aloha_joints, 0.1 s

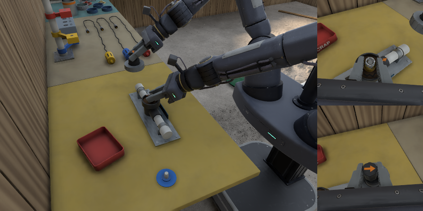R joints 50 17 52 109 -94 27 -109, 571 -327 166, 79 -14 -60, -18 -98 0, 27. L joints -23 49 18 97 58 -22 100, 558 -160 88, 66 -49 -56, -60 -80 0, 25. Torso joints 401. Base. Camera 746 397 544, -27 -71 -65, -93 37 -2
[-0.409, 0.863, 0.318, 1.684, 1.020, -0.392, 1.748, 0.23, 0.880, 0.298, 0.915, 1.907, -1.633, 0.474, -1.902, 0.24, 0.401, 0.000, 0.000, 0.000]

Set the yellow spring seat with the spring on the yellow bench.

[-0.424, 0.843, 0.304, 1.683, 1.064, -0.378, 1.718, 0.15, 0.881, 0.297, 0.915, 1.908, -1.633, 0.474, -1.902, 0.16, 0.401, 0.000, 0.000, 0.000]
